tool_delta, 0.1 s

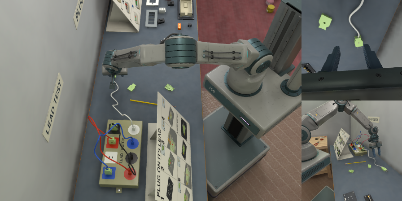R -169 1122 871, -5 91 40, -100 -4 -5, 47. Base. Camera 1238, 0 84 54, 100 1 0

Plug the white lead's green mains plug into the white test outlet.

R487510525500482496500 B500500500
